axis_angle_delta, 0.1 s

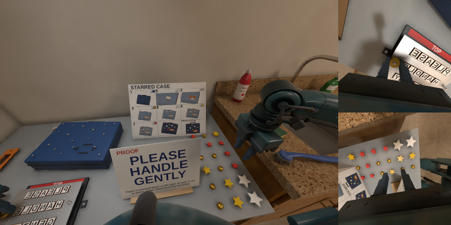R 303 -291 194, 0 0 -100, -100 1 0, 35. L 296 499 52, 0 0 -100, 28 -96 0, 25. Base. Camera 114 -14 541, 77 -12 -62, -16 -99 0

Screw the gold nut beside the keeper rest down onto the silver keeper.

right position: 0.0 0.0 0.0
left position: 0.0 0.0 0.0; rotation: -0.03 -0.12 -0.99 3.5; gripper: 1.4
base: 0.0 0.0 0.0
